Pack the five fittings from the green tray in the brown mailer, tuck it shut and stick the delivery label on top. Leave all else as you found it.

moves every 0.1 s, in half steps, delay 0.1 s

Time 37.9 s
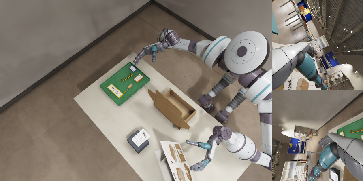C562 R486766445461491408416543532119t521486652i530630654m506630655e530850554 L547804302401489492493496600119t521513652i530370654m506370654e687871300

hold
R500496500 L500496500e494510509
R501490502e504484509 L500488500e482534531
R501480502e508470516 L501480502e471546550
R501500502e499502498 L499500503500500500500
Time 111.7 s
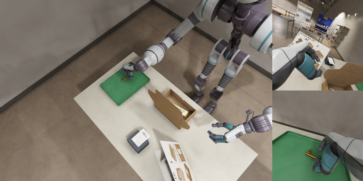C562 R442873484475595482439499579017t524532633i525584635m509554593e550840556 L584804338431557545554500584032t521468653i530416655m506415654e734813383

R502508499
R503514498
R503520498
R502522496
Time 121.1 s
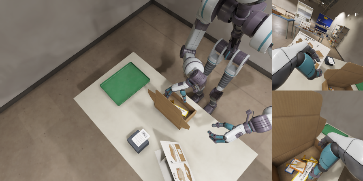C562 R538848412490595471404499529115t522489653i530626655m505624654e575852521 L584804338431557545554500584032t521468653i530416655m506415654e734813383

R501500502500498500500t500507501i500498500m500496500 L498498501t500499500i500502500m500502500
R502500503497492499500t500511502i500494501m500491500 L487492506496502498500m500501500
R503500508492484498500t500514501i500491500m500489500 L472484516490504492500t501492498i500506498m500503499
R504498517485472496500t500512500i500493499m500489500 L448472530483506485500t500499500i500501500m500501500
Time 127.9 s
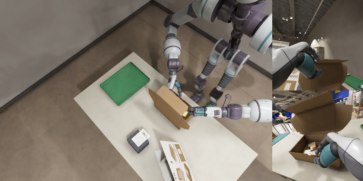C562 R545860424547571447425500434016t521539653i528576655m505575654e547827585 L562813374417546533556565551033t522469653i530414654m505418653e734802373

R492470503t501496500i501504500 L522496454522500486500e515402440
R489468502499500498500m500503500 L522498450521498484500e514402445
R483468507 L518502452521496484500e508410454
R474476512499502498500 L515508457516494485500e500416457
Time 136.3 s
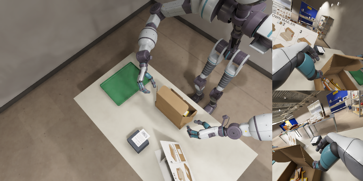C562 R492832428556557439427500432042t521526653i530589655m506589655e517797588 L560829353448557564578500563043t521474653i530410654m506411654e708745338

hold
L501500502500500500500
hold
R501500497
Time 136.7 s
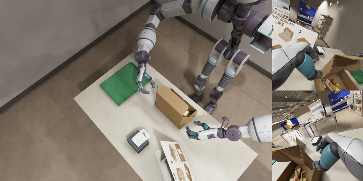C562 R491832428557557440428499431042t521526653i530589655m506589655e516797586 L559829352449557565579500562043t521474653i530410654m506411654e705743337

R504500492 L494500506
R513500487498498501500 L490500514
R525500476 L482500527
R536500467 L472500538
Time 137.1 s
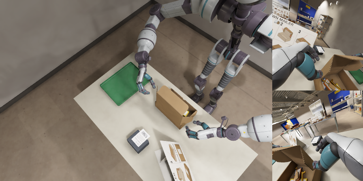C562 R492832426557557440428499431042t521526653i530589655m506589655e516798585 L558829353450557565579500562043t521474653i530410654m506411654e705744337

R541498461501500502500 L468500543498500501500
R540500459i500498500m500498500 L467502544t501498500m500501500
R538500460t501504501i500494500m500495500 L467500541t501495500i500503501m500505500
R536500464i500494500m500495500 L469500537
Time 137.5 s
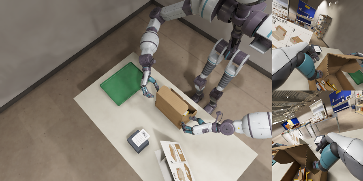C562 R500832418556557441428499430042t521526653i530589655m506589655e516803580 L552830362450558564579501561043t521473653i530410654m506411654e701748336

R530500468i500494500m500495500 L473500532t501495500i500504500m500505500
R523500470t501505500i500494500m500495500 L474500527t501495500i500499500m500505500
R518500473t501500500i500494500m500495500 L475500524t501494500m500499500
R515500476t501500500i500494500m500495500 L477500520t501494500m500498500
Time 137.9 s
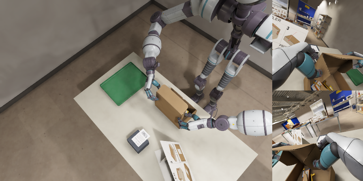C562 R506832411557558441428499430031t520531653i530581655m506582655e517808574 L546830368450558564579500561035t521470654i530413655m506416654e697752336

R511500481i500500499m500494500 L481500515t501494500
R508500483m500495500 L483500511t500494499
R504500485m500494500 L486500507t500493499
R502500489t501508499i500495500m500499499 L488500503
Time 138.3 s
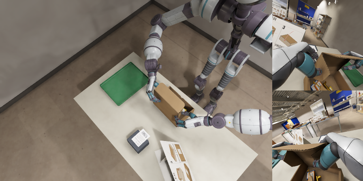C562 R509832407556557441428499430028t520530654i530579654m506576655e518811570 L542830372450557564579500561033t521465654i530410655m506414654e693754336

R500500493t501514497i500491498m500498498 L491500501t501495500
R500500493t501512497 L493500500t501496500
R498500494t500505499i500496499 L493500500t501496500
Rt500503500i500496500 Lt501495500
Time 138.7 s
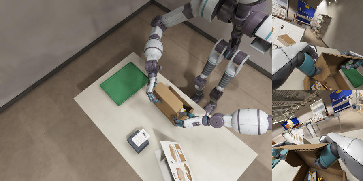C562 R509832405556558441428499430015t521539652i530574653m506574653e518812568 L540830372450557564579501561029t520461654i530410655m506414654e691755336

R499498498t500503499i500495499m500499500 L497500499t501494500
Rt501506498 Lt501494499
R502500499t501507498i500494498m500498500 Lt501493499
Rt500505499 Lt501505499i500509499m500505500
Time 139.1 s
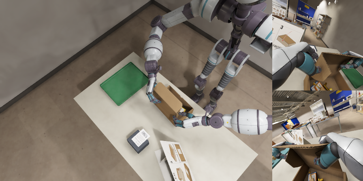C562 R509832404556557440428499431012t521541651i529572653m506573653e518812568 L540830372450557564579501561025t520458654i530410655m506414654e691755335

Rt500501500i500499500m500500499 L500500500t502514499i500506500m500501500
R501500502t500497501i500501500m500502500 L502500499t502520499i500501500m500497500
R499500506t500497500i500502500 L504500499t503521498i500493500m500492500
R497500507t500497500i500502500m500502500 L506500498t502517499
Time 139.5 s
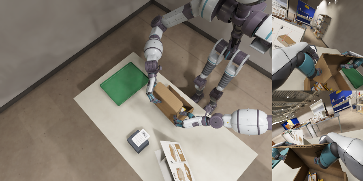C562 R509832404556557440428498431010t522542651i529572653m506572653e518812568 L540830371449557564579501561033t521468653i530416655m506415654e691755335

R495500511t500498500i500502500m500502500 L508500497
R494500513t500497500i500503500m500504500 L511500495
R493500514t500492501i500509501m500509501 L514500493t501501500
R492500517t500487501i500515501m500513501 L515500490t501498501
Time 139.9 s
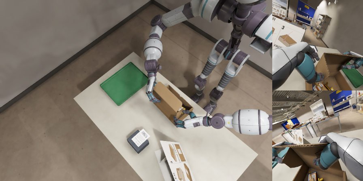C562 R508832406556557441428499431018t522537652i530576654m506575653e518811569 L541830371449557564579501561055t522484652i530409655m506409654e693754336

R490500521t499484501i500515501m500513501 L518500488t500496501
R487500523t499486500i500508500e491478523 L521500484t500494501
R480500528t498491500 L524500479t499494501
R475500531 L527502472t499495501
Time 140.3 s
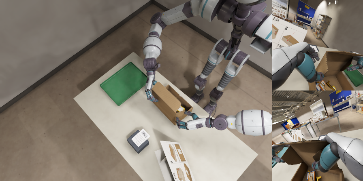C562 R506832410556558441428499431051t522519653i530591655m506590654e517808574 L545829368449557564579501561052t522481653i530409655m506409654e696753336

R470502534t498500500m500501500 L530500466
R467502536t500509500i500497500m500499500 L531500463
R467502536t501517499i500493499m500497499 L532500465
R471502536t501523498i500488498m500495499 L530500468
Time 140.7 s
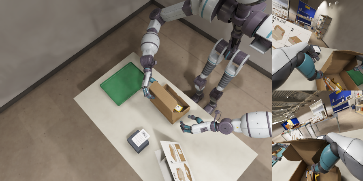C562 R500832418556557440428498431057t522514653i530593655m506591654e516802580 L552830361449557564579501562047t522476654i530409655m506409654e701749337

R480502528i500488498m500494499 L522502476
R488500518i500488498m500494499 L514502486500500500500
Rt500505499i500495499m500496500 L506500494
Rt499500500i500497500
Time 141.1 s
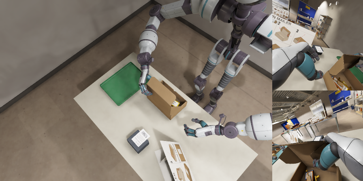C562 R496832424556557440428498431030t523534652i530583653m506585653e516799584 L557830356449557564579501562047t522476654i530409655m506409654e704746337

Rt499496501i500501501m500500501
Rm500500501 L501500502
R500500500t500498501i500500501m500499501
Ri500499500
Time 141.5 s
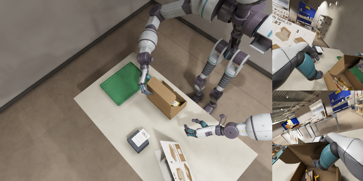C562 R495832424556557441428499430032t522531653i530583654m506584654e516799584 L557830356449557564579501562047t522476654i530409655m506409654e705746337

Rt500501500
Rm500499500
R501500497t500504500i500497500m500498500 Lt500498500i500501500
R506500494t500507499i500496499m500497499 Lt500494499i500504500m500502500
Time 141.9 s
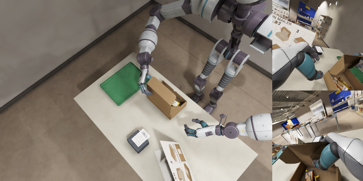C562 R495832424556557441428499430031t522531653i530583654m506582654e516799584 L557830356449557564579501562047t522476654i530409655m506409654e705746337

R512500485i500496499 L501500497t500498500i500501500m500501500
R518500476t501507499i500495499m500497499 L502500496i500501500m500501500
R523500470t501506498i500495499m500497499 L502500496t500501500e504504502
R526500466t501507498i500495499m500497499 L504502495
